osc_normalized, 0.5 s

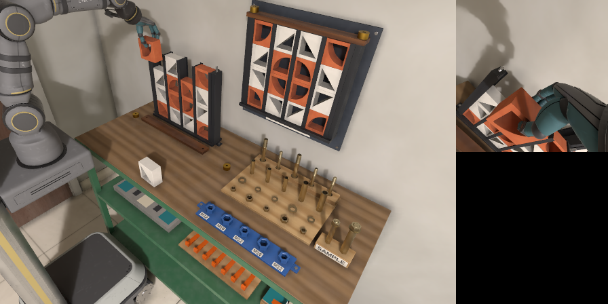R 552 -4 1191, 9 -5 -99, 100 -1 9, 24, tips 13 20 104, 18 57 105, 4 56 105. Base. Camera -175 -941 1599, 63 46 -63, 62 -78 4

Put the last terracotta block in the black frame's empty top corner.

[0.433, 0.220, 0.031, -0.003, -0.002, -0.027, 0.78, 0.000, 0.000, 0.000, 0.000, 0.000, 0.000, 0.000, 0.000, 0.000, 0.000, 0.000, 0.000]
